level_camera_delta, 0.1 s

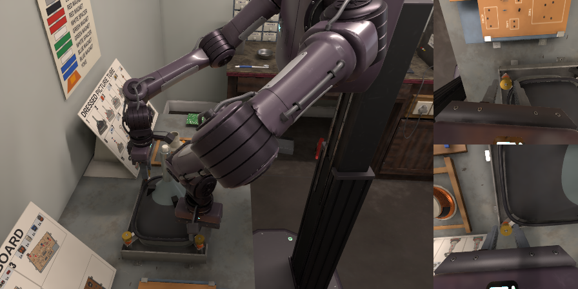R -213 745 809, 0 100 1, -5 1 -100, 34. L -29 744 554, 1 100 1, -98 0 19, 33. Base. Camera 834, 1 61 79, 100 -2 0

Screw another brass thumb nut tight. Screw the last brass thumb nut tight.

R499500500500459500500 L499500500500458500500 B500500500
